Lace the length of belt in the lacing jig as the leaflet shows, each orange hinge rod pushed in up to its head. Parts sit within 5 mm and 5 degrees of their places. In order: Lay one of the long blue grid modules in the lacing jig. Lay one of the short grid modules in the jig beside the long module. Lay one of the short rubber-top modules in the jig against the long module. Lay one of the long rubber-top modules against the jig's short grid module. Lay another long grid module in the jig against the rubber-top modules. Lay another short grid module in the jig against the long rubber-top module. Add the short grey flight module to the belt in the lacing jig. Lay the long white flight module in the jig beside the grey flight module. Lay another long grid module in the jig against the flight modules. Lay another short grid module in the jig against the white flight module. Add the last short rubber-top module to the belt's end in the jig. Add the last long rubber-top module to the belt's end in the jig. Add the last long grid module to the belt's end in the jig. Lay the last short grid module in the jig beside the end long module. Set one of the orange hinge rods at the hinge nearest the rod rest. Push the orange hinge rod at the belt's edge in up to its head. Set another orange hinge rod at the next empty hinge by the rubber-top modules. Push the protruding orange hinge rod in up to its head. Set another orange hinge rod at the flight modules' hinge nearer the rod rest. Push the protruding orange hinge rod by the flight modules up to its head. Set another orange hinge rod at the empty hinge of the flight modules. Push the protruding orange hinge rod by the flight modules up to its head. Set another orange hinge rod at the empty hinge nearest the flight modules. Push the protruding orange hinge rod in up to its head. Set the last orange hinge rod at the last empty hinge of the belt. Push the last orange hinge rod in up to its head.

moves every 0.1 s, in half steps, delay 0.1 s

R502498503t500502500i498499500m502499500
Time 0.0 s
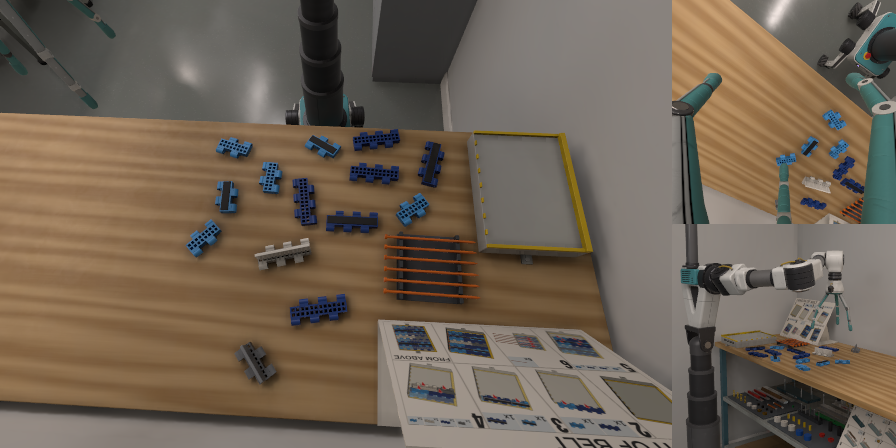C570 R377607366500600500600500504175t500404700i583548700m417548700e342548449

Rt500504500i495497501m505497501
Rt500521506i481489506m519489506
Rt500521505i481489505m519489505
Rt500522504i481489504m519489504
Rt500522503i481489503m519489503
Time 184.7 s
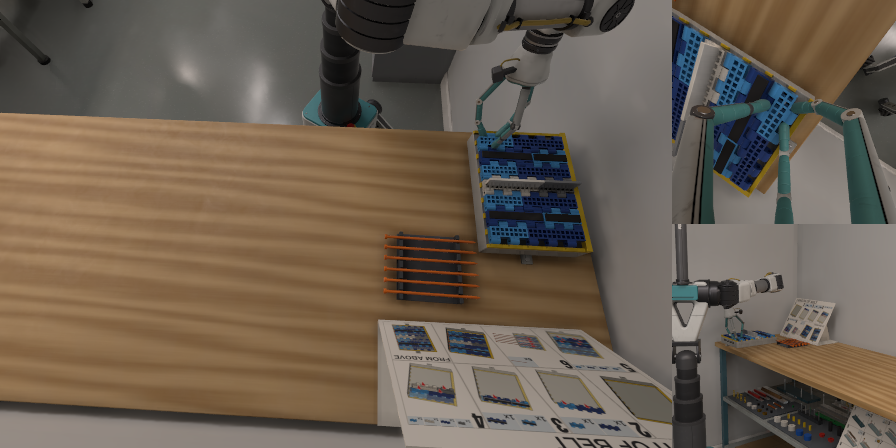C570 R591656360499596472508528596031t500472699i517509699m484510699e511566349

hold
Rm499500500
Rt500499500i501501500
hold
hold
Rm500500501
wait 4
R497498502
hold
hold
hold
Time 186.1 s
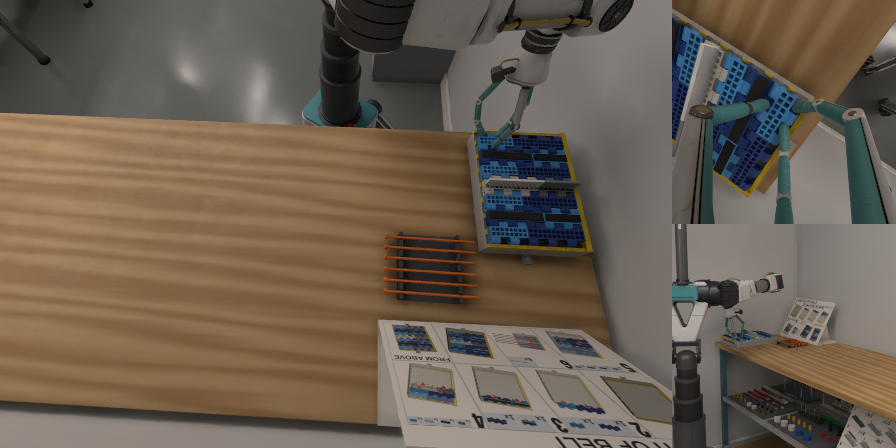C570 R591656360499596472508528596033t500471699i517510699m483510700e510566349

hold
R500478503
R500458503
R498444501510500500500
R499446498523500500500
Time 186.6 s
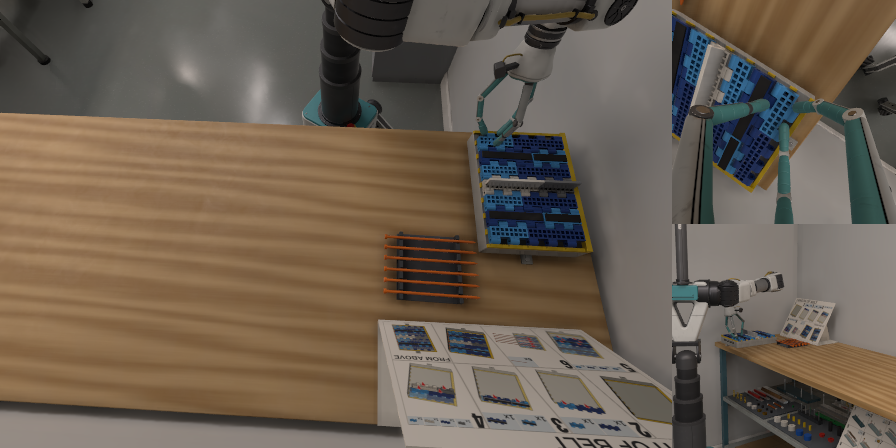C570 R591652360499596472508528596033t500471699i517510699m483510700e510565349

R499450496530500499500
R499458493532500498500
R499470498522500498500
hold
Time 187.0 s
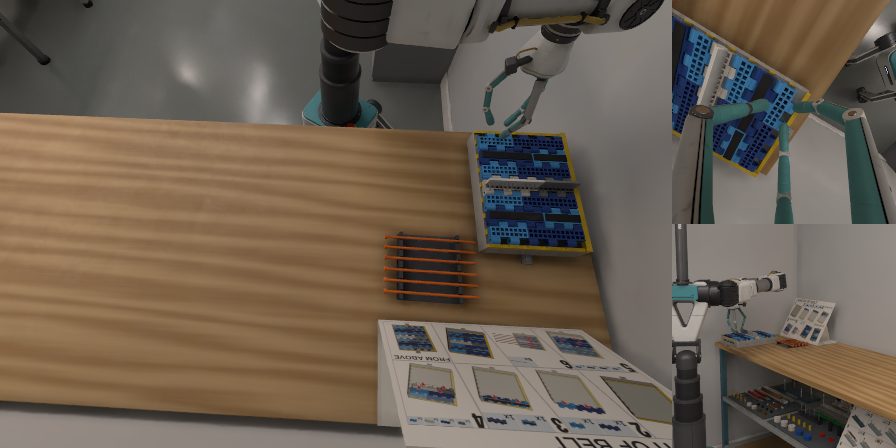C570 R591644360500599488508512599033t500471699i517510699m483510700e505564348

hold
hold
hold
Rt500497501i503502501m496502501
Rt500480504i519511505m480511505
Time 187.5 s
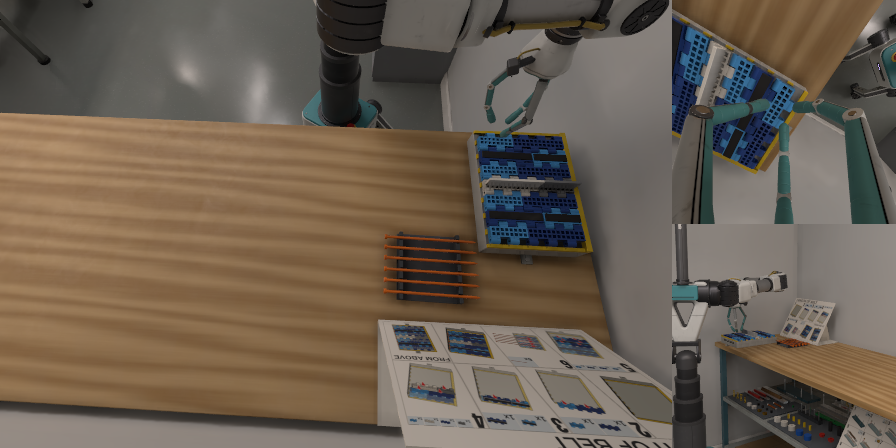C570 R591643360500600491508509599033t500471699i517510699m483510700e504564348

Rt500458504i542524505m460523504
Rt500445499i549528500m454527500
Rt500461496i543525495m457525495
Rt500478496i525515495m473516495
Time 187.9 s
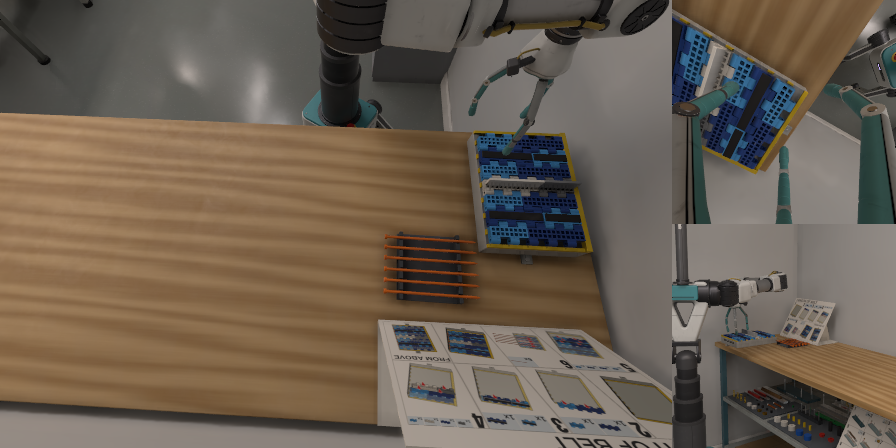C570 R591643360500600491508509599125t500426704i558534705m444532705e504564348

hold
hold
hold
R493498491498500501500t500506500i496497500m504497500
R483500478t500511500i491494500m509495500
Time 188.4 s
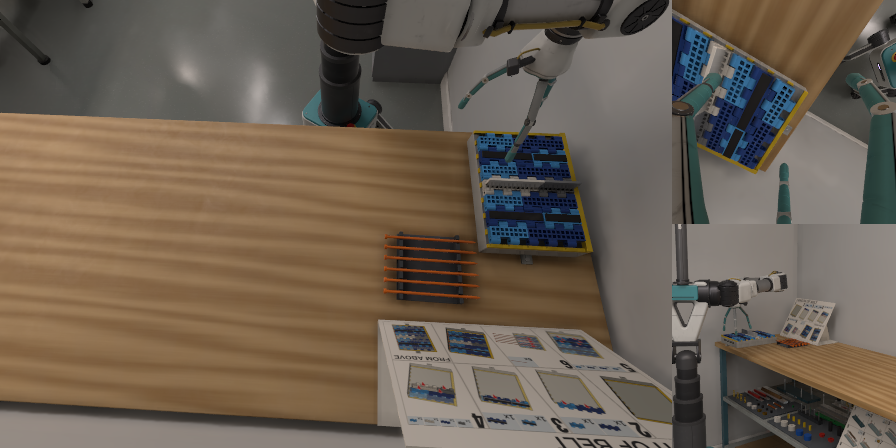C570 R591643360500600491508509599175t500404700i583548700m417548700e504564348

R474500467496500501500t500511500i491495500m509495500
R469500461t500511499i491495499m509495499
R464500455494500499500t500511499i491495499m509495499
R459500448494500499500t500512500i491495500m509494500e455498492
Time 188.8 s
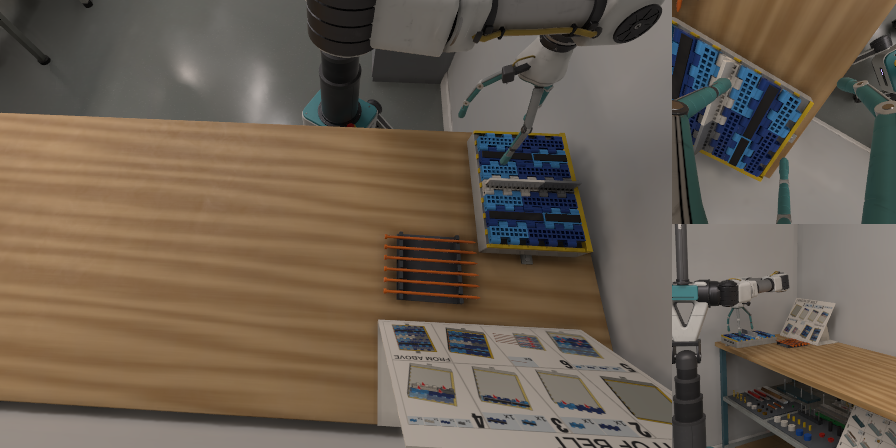C570 R587644355499599490508510599152t500418700i572541700m429541700e500565347

R455500444493500501500t500513500i490494500m511494500
R455500441493500501500t500513500i490494500m511494500
R455500441493500501500t500513500i490494500m510494500
R455500441493500501500t500513500i490494500m511494500
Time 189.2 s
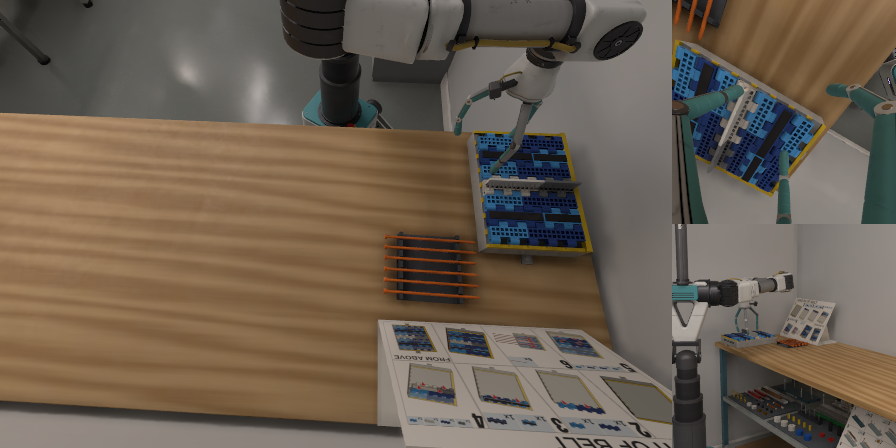C570 R580644345499599486508514599119t500436699i558534700m443533699e492564346

R455500441493500501500t500513500i490494500m511494500
R454500442493502501500t500512500i490494500m510494500
R455500441493502501500t500512491i490494500m510494500
R455500441493500501500t500512481i490494495m510494491
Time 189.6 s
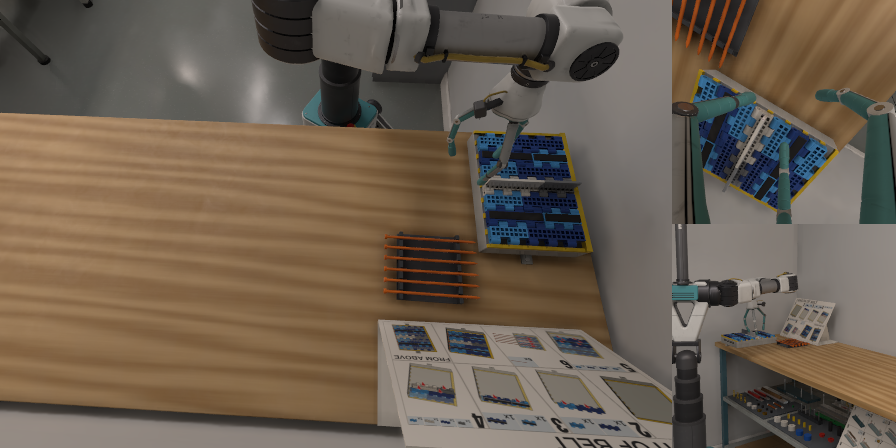C570 R573645335499599483508517598091t500451699i547527700m455527699e484565345

R455500441494500502500t500512471i490494484m510494481
R455500441493500501500t500511479i490494474m510494471
R455502441493500501500t500511489i490495475m509495478e460502501
R455502441493500501500t500510498i491495485m509495489e463500502
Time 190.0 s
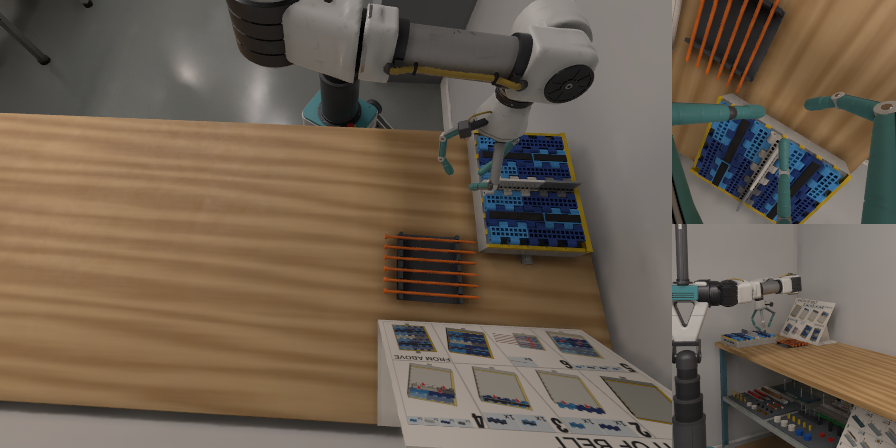C570 R564645323498598479508521597051t500471670i530517682m472516679e477566345

R455500441493500501500i492495495m508495498
R455500441493500501500t500505500i492495499m509495500
R455506444493500501500t500504500i495498500m504497500
R456512445i496498500m503498500
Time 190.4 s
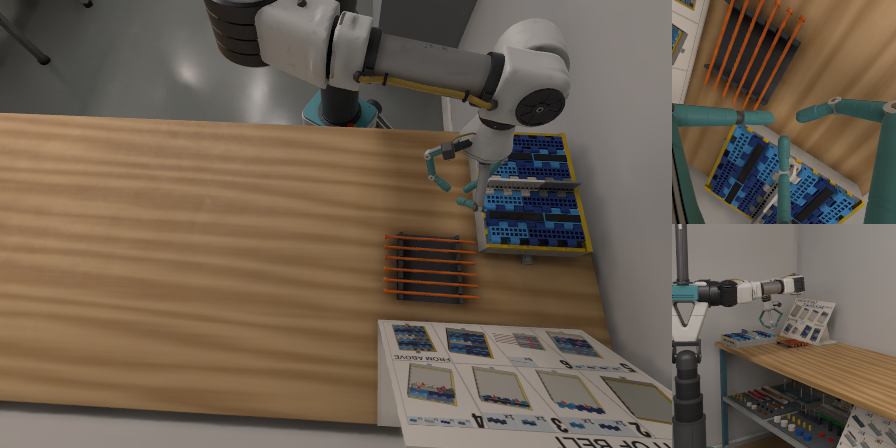C570 R557646312498597475508525597027t500481667i518510668m483510668e470567345

R459522448494502502500t500502499i497499499m503498499
R464528452t500501500i498499500m501500500
R471532464496500501500
R480534475496500501500
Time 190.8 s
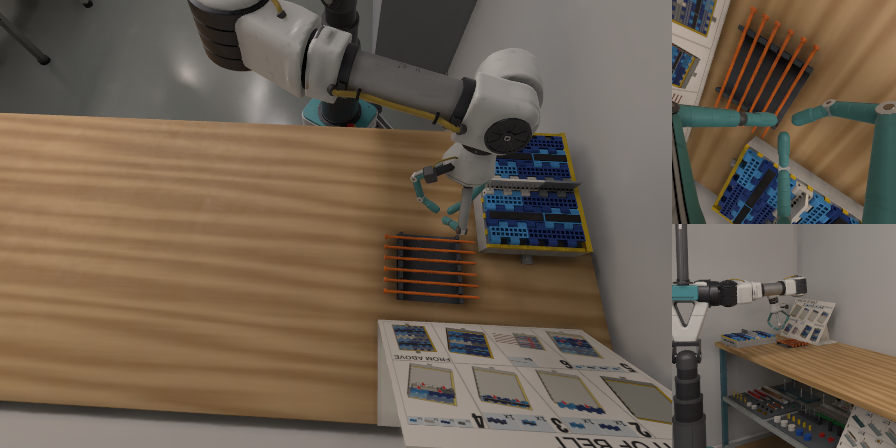C570 R549649302497596473508528596018t500484667i514508667m487508667e466568346

R487536487
R492534493497500500500t500499500
R496522498
R498510501
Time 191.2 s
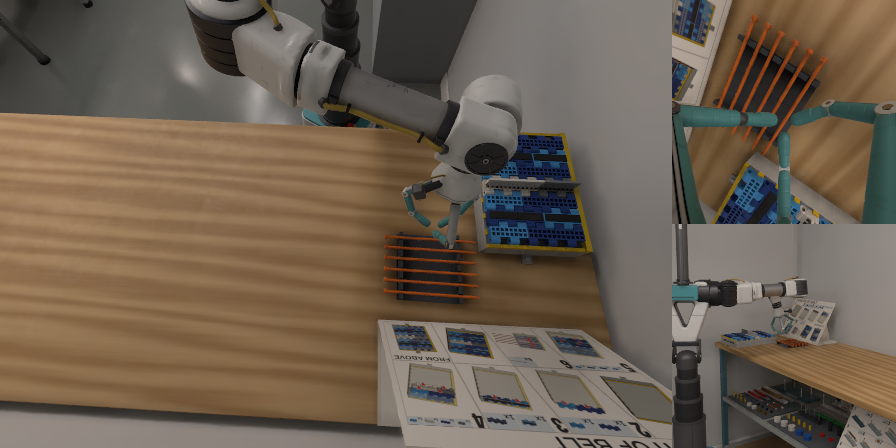C570 R547656298497596471508529595019t500484667i514508667m486508668e465570346

R500500503
hold
hold
R500518503
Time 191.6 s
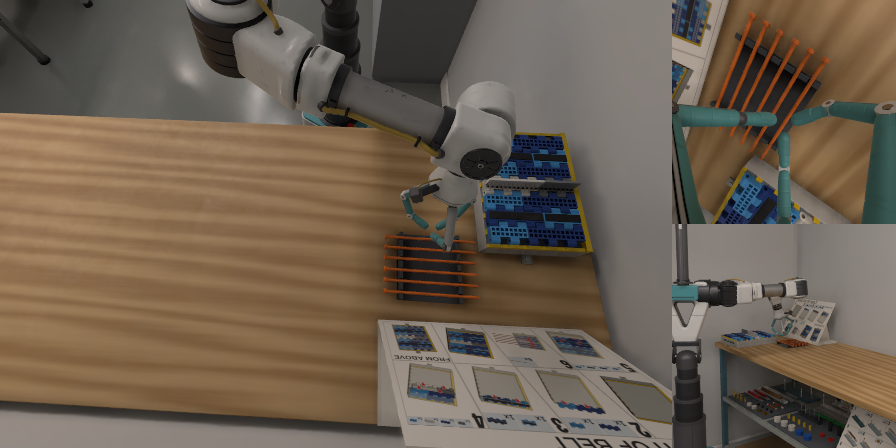C570 R546658298497596471508529595019t500484667i514508667m486508668e464571346

R500540503
R500560503
R501564504e516514498
R501554504
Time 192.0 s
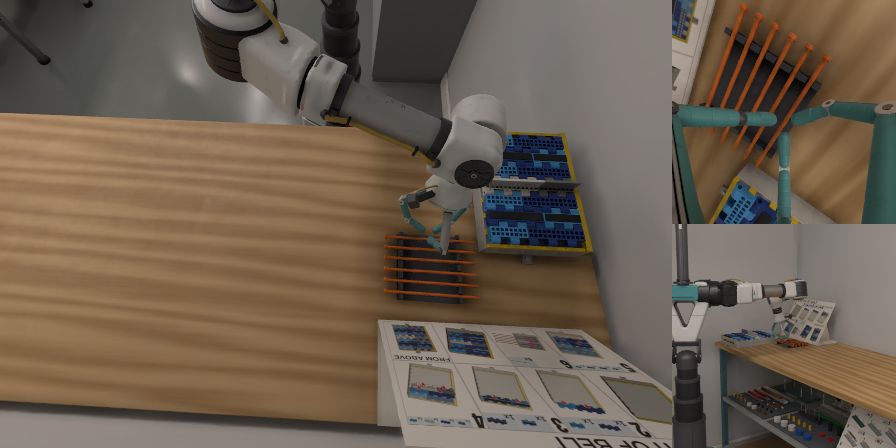C570 R546665298497596471508529595019t500484667i514508667m486508668e465573346

R501540504
R500522503
hold
hold
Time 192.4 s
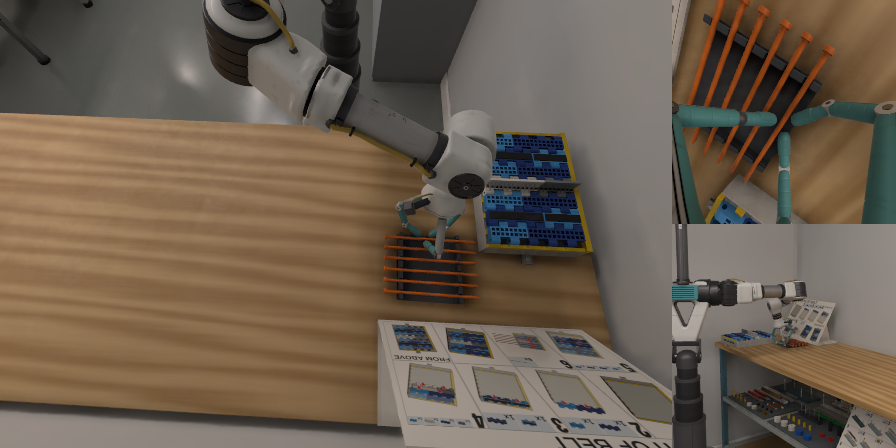C570 R547672298497596471508529595019t500484667i514508667m486508668e468574345

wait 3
Rt500505500i496497500m504497500
hold
Rt500505500i496497500m504497500
Rt500501499i498499499m502499499
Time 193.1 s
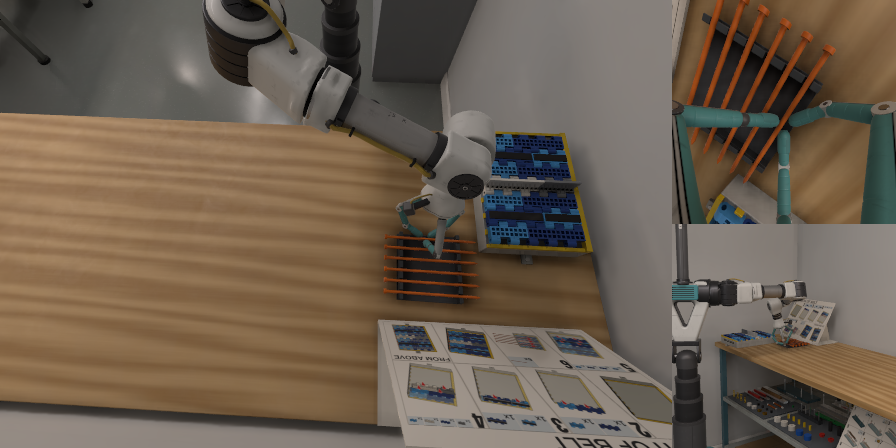C570 R547672298497596471508529595014t500487667i512507668m488507668e467574345

Rt500503498i497498498m503498498
hold
Ri497498499m503498499
R498496504
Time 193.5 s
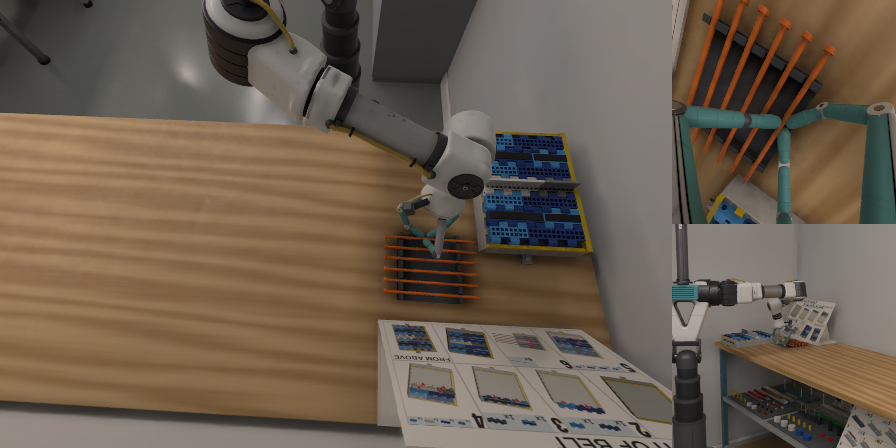C570 R547672298497596471508529595007t500489666i508505666m492505666e467574345

Rt500503499
hold
hold
hold
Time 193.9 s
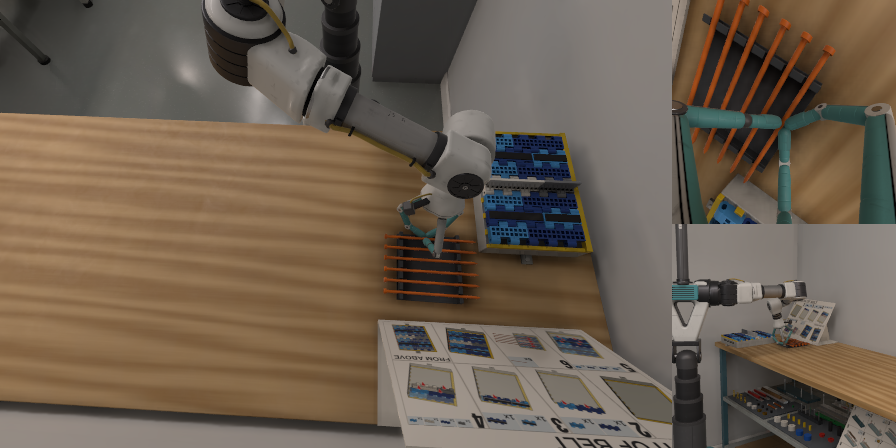C570 R546672298497596471508530595004t500490666i506504666m494504666e467574345

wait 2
R500496503
R500494503
R500490503
R500484503
R500474503
R500462503
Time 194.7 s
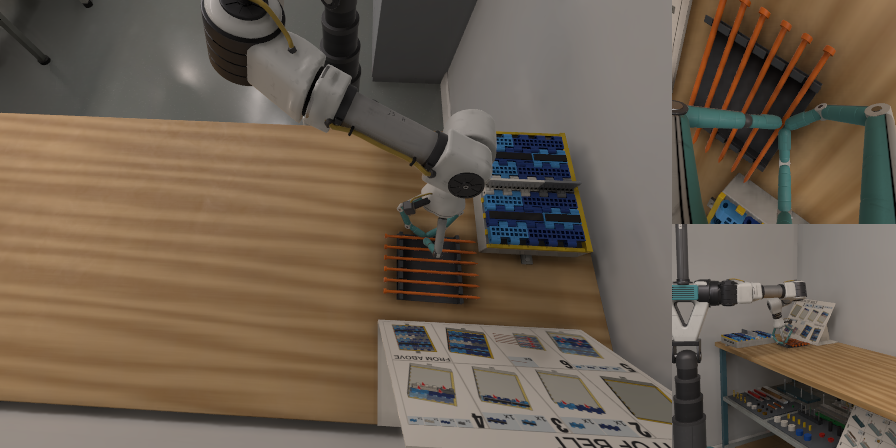C570 R546671298497596471508529595004t500490666i506505666m494505666e467574345

R500458510507500499500
R502464524517500499500
R503476533529498498500
R506486539536498497500
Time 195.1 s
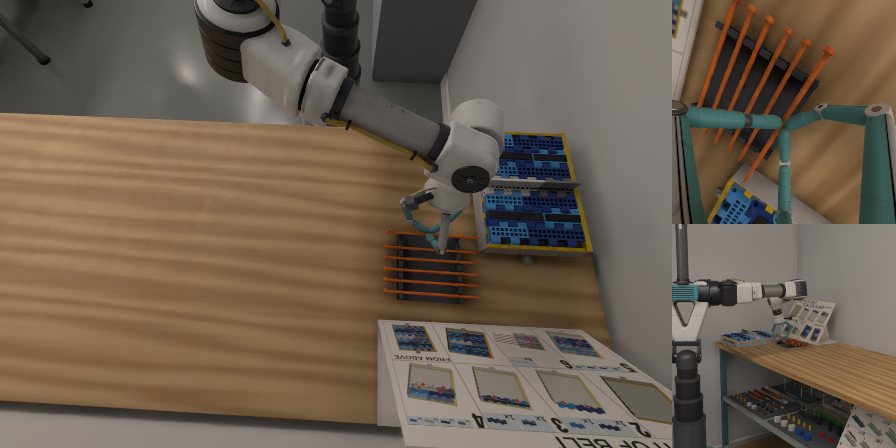C570 R547665299498597474508526596004t500490666i506505666m494505666e466573346

R504494537537498496500
R504500530533498497500
R502502522523498497500
hold
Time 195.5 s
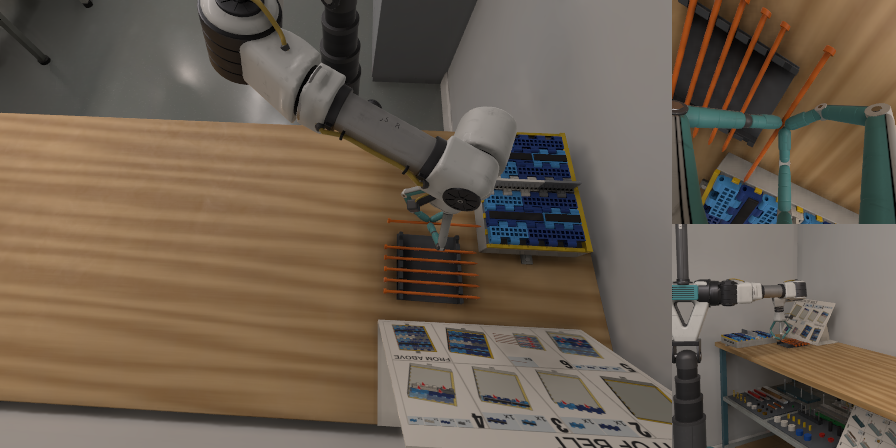C570 R548665306500600495507505600004t500490666i506505666m494505666e467574345

R501498507
hold
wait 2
R507498502
R516498500
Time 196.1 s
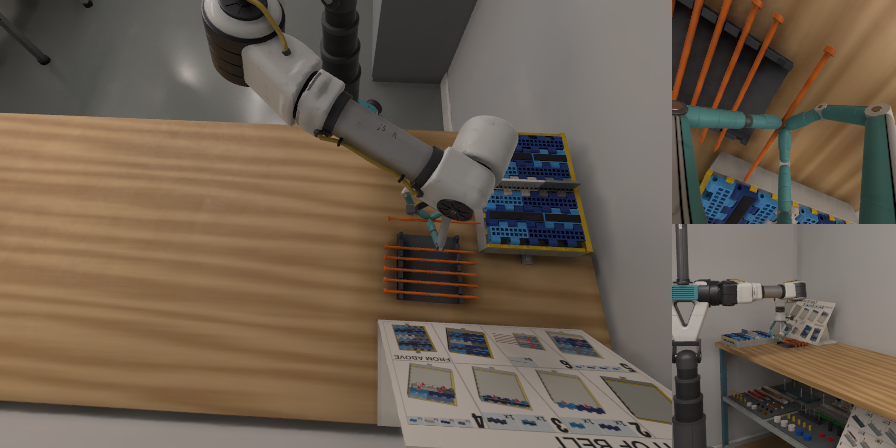C570 R548665308501600500507500600004t500490666i506505666m494505666e468574345

R523498500
R526498500500498500500
R525498503
R527496502
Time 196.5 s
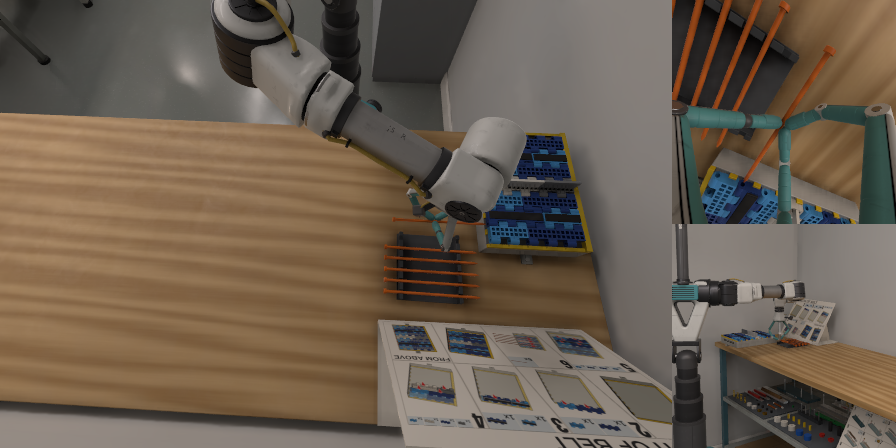C570 R551665308501600500507500600004t500490666i506505666m493505666e471575345

R530496502
R534496501
R541498500
R548498500
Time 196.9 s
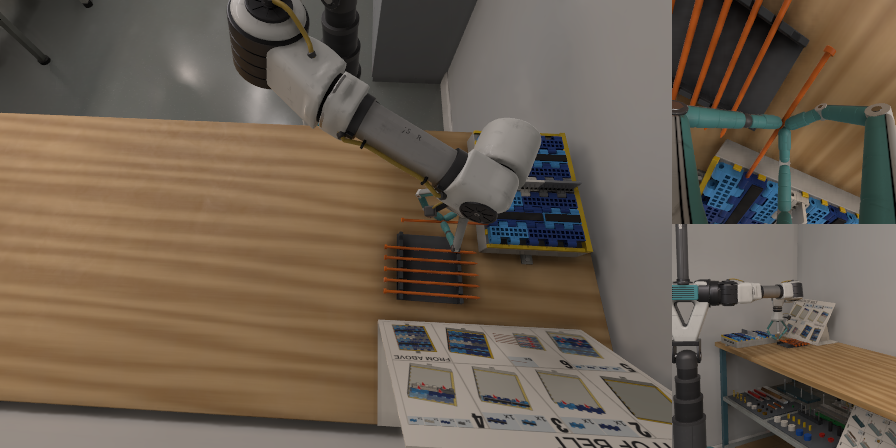C570 R556665307501600500506500600004t500490666i506505666m494505666e476575345

R551496500e558500499
R547496501
R532496502
hold
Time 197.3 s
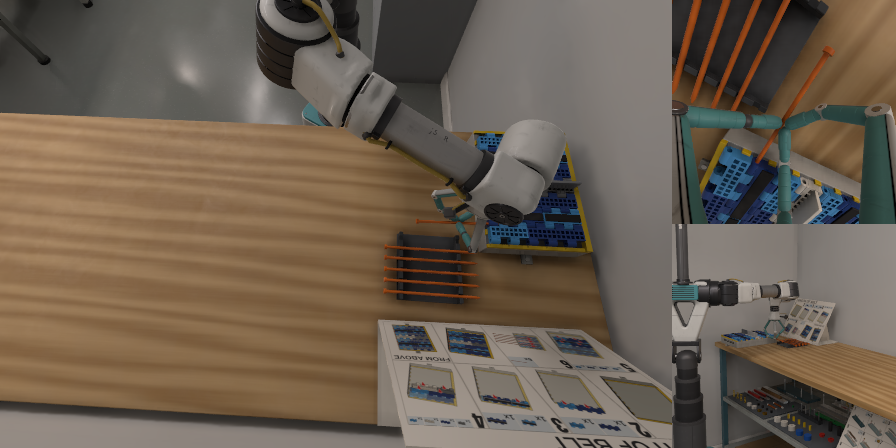C570 R564665307501600501506499600004t500490666i506505666m494505666e485575344

hold
hold
hold
Rt500498500i503501500m497501500
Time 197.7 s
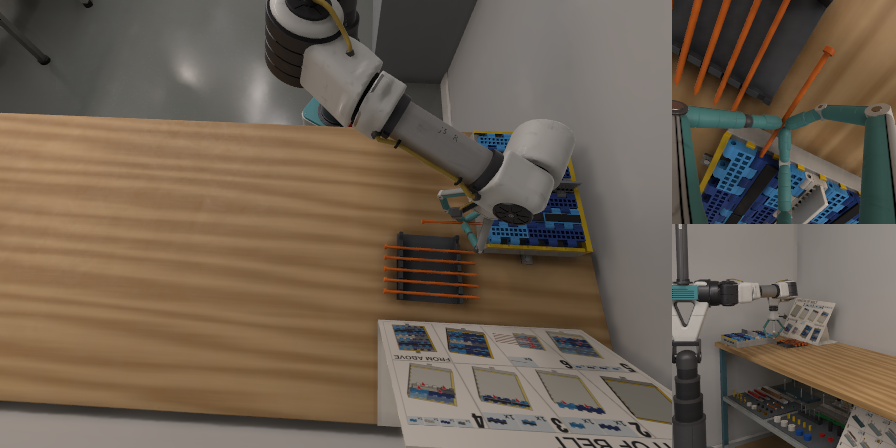C570 R567665307501600500506500600004t500490666i506505666m494505666e487575345

Rt500489501i511505501m489505501
Rt500484501i516508501m485508501
Rm488507501
Rm493504500
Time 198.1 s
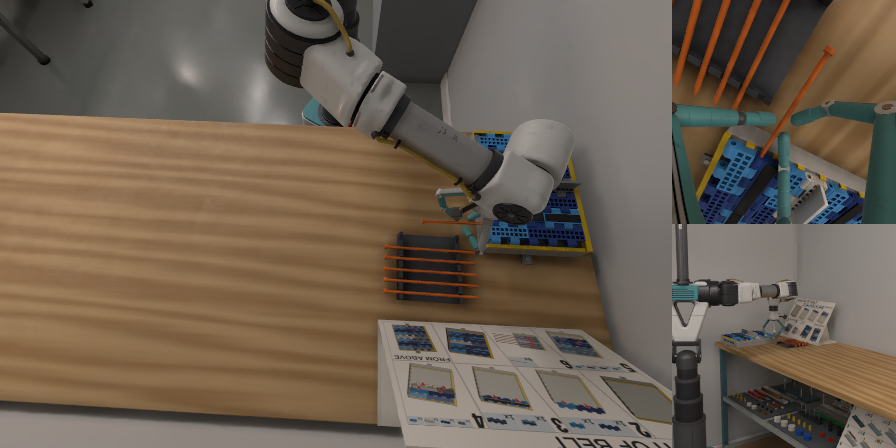C570 R567665307501600500506500600026t500479667i517510667m484509667e487575345

hold
hold
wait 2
R497494502
R481484502499502496500
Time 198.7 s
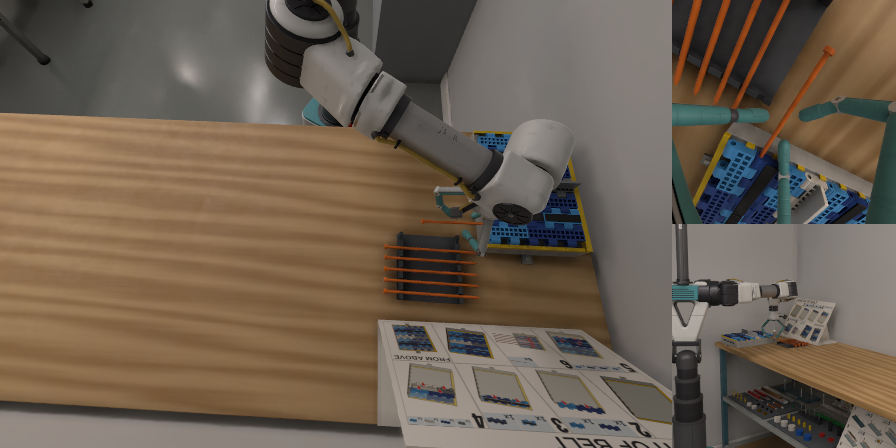C570 R567665307501600500506500600040t500474667i523513667m477513667e487575345

R464472503497504490500
R452470500493508478500
R448474498487510467500
R449480497484512461500
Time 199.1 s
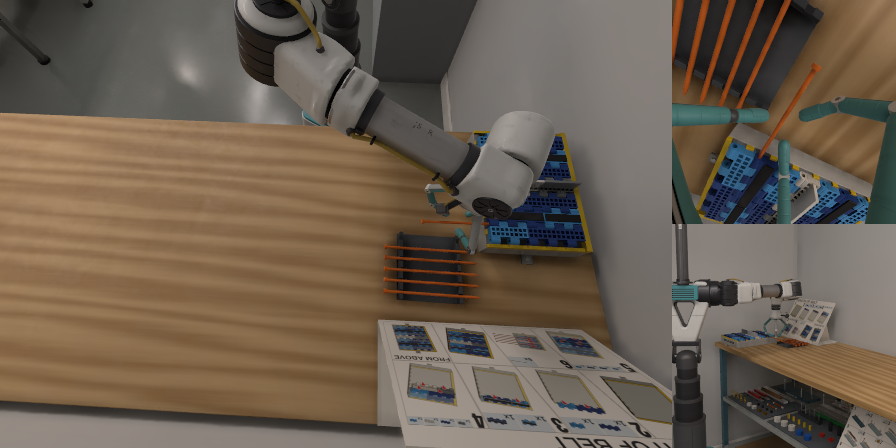C570 R562662306509600497509502600040t500474667i523513667m477513667e477574344

R453484499483514460500
R454484501483514460500
R456486499482514458500
R453486499482512458500
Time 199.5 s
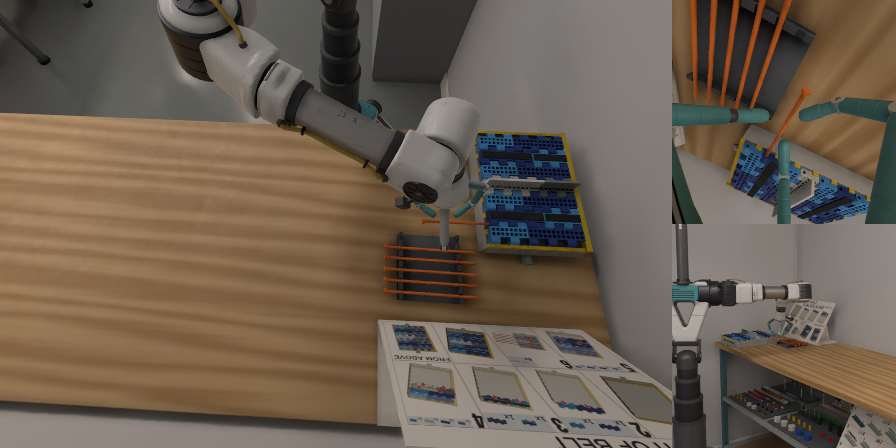C570 R555659305531594485518509598040t500474667i523513667m477513667e454575348

R455490498482512461500
R462502497486510470500
R471518495489506480500
R486522496
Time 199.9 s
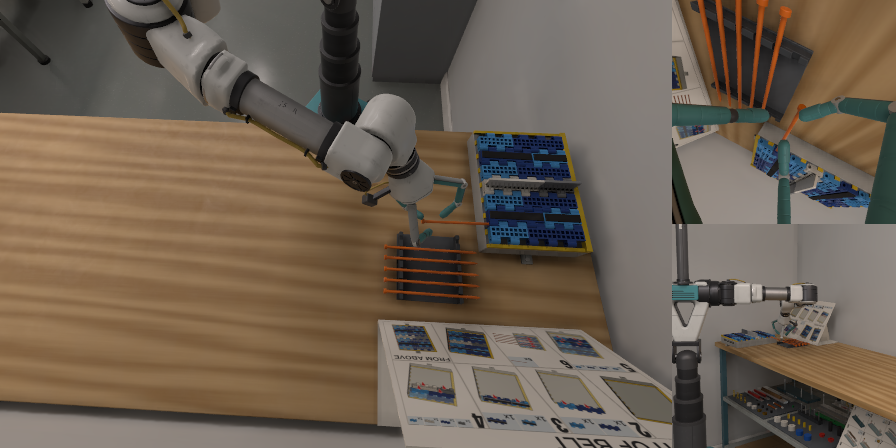C570 R549658303549583474527514595040t500474667i523513667m477513667e435576356

R500520497
R514508499
R524502501
R534496501
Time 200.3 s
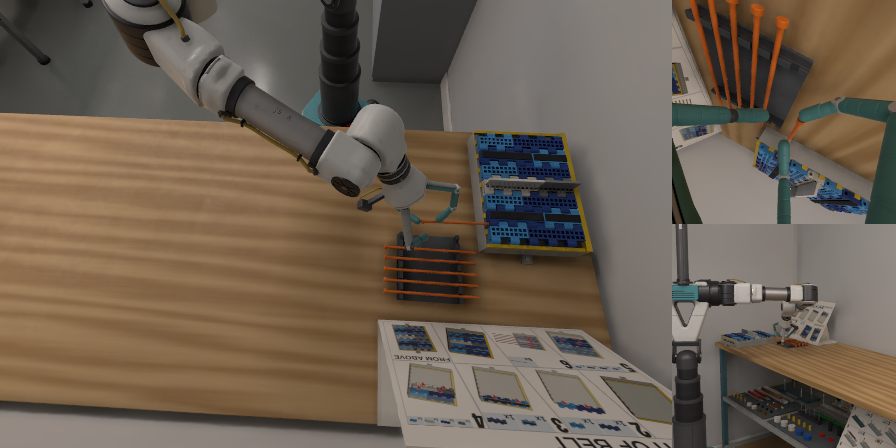C570 R549661302551582472528515595040t500474667i523513667m477513667e434576357

R542494502
R551494500
R560494501
R564494500
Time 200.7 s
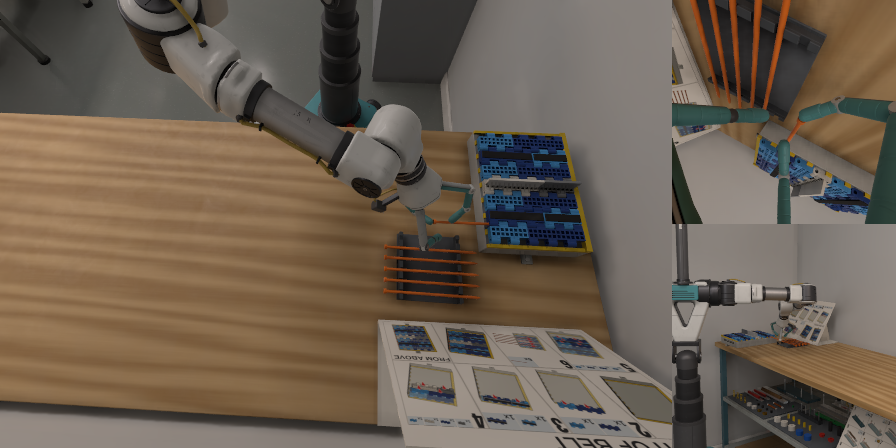C570 R557661301551582472528515595040t500474667i523513667m477513667e439576354

R567494500
R568494502e559500478
R570494501e567494478
R571494499e566496480
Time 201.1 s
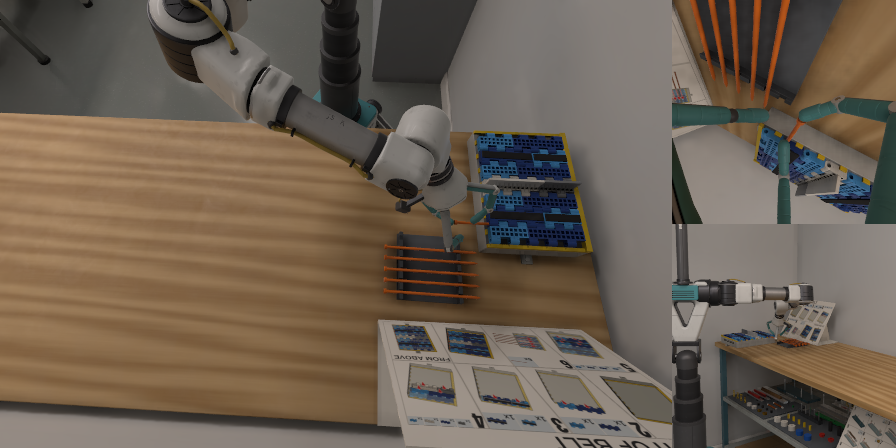C570 R568661301551582472528515595040t500474667i523513667m477513667e449577350

R571494499
R561496500
R550496501
R534496501
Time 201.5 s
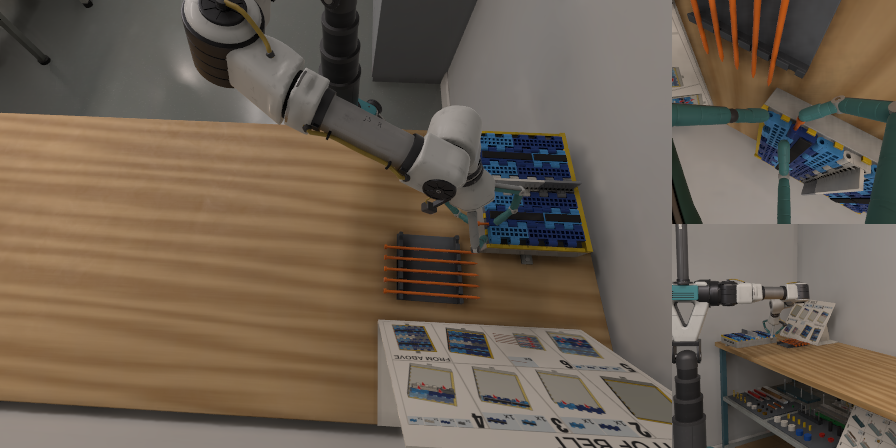C570 R580661300550582472528515595040t500474667i523513667m477513667e460576347

R524496501
hold
R505496503
hold
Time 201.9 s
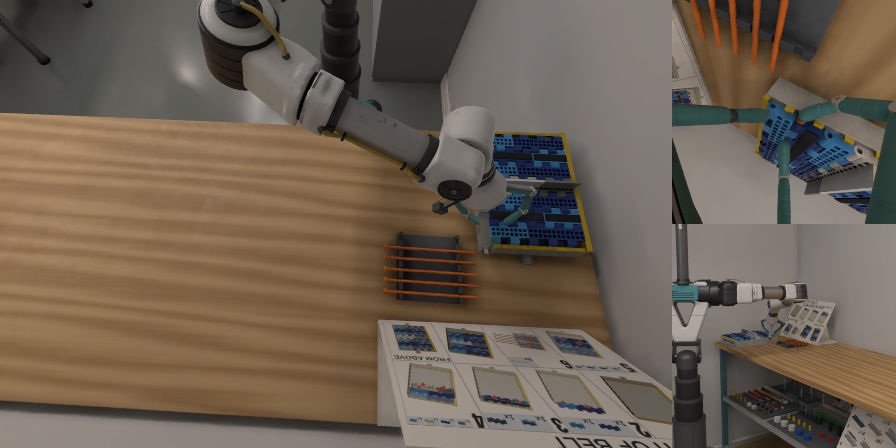C570 R584660299550582472528515595040t500474667i523513667m477513667e465576346

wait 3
R501496504i499501500
hold
hold
R491486505t500505500i500501500m505497500
R482478507t500510500m510495500
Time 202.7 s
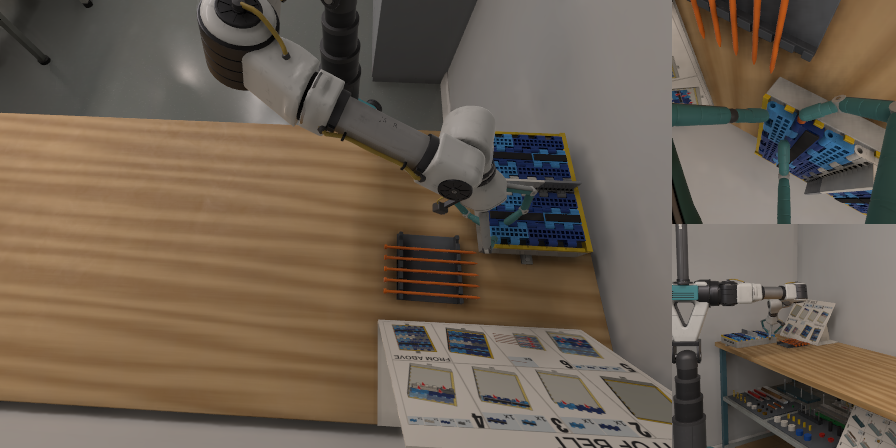C570 R584660299551582472528515595040t500474667i523513667m477513667e465576346

R471470505t500502499i496498499m502499499
R467466506t500502498i492495498m502498498
R466454502502500506500t500502500i499499500m502499500
R465448497503498513500i497498501m503498501
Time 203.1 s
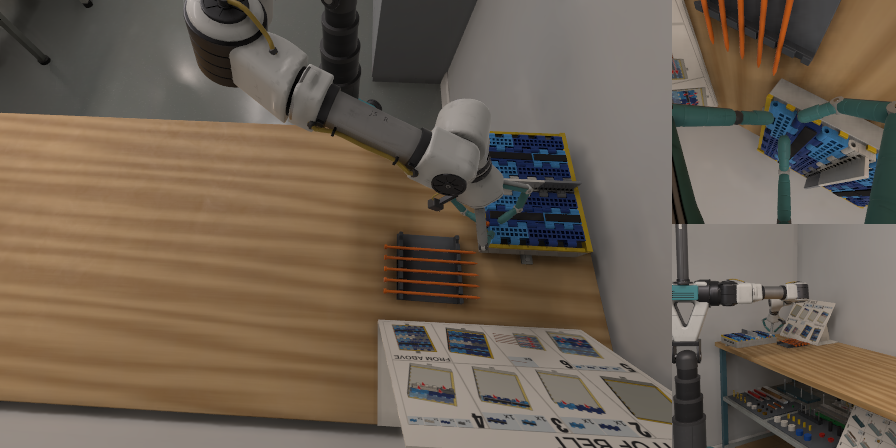C570 R581657300551582472528515595030t500480667i521512667m482510667e461575347

R455454492503496526500t500503501i497498501m503499501
R442470485503496536500
R433484484502494542500i499500500
R429492482502494544500t500503499i497499499m504497499
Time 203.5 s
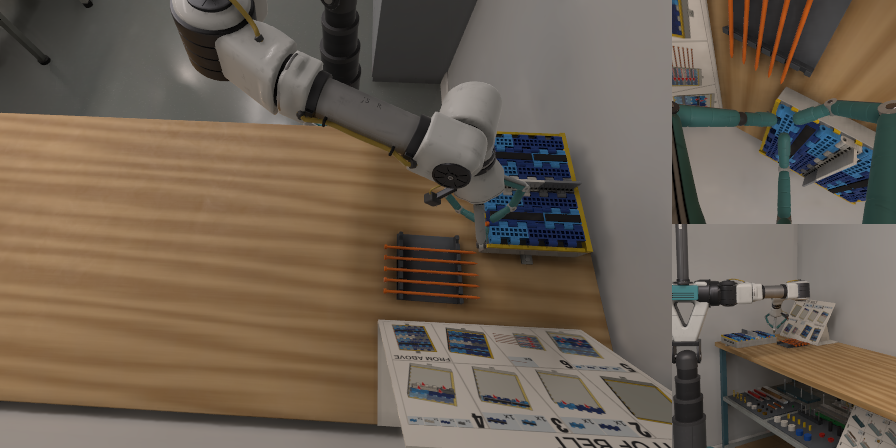C570 R572650298541588474525517595020t500484667i515509667m486508667e459573347

R429502482501494546500t500500501i499499500m500500501
R429512482501494546500t500499501m499500501
R431536484499494544500i500500501e542492492
R438560486498494542500
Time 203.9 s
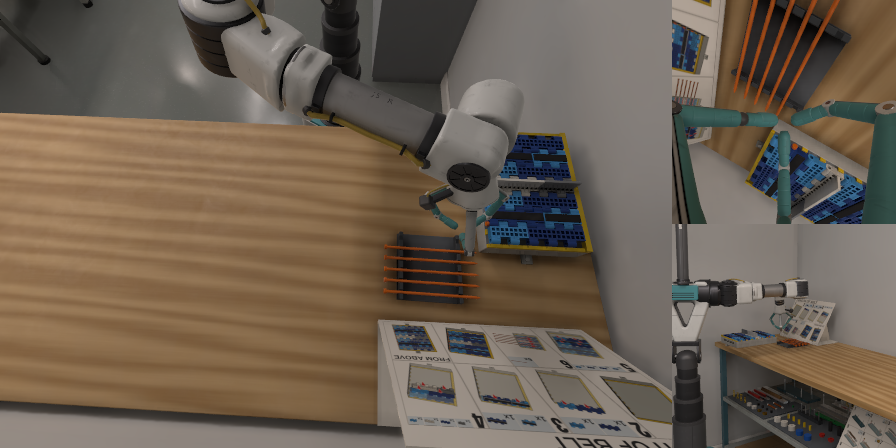C570 R560650295521595476517521596017t500485667i514508667m488507667e463571346

R453572489497496531500
R472570494498498520500
R487548500
hold
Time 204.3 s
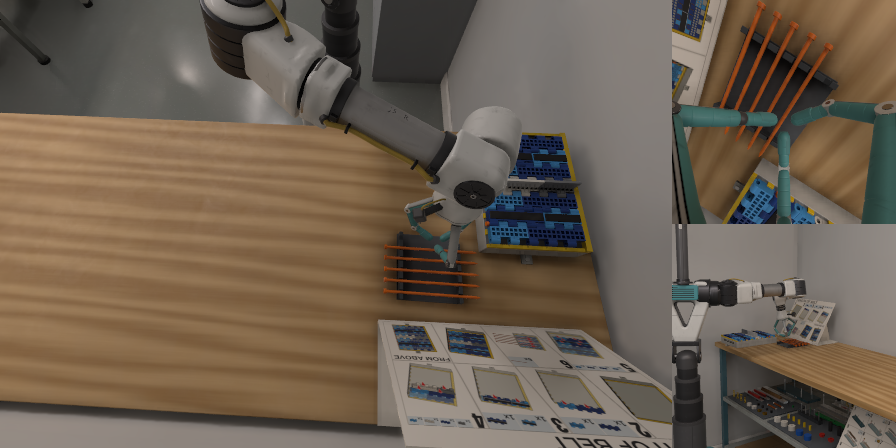C570 R548662292499597476509524597019t500484668i514508668m487508668e469571345

hold
hold
R500516503
R500532503
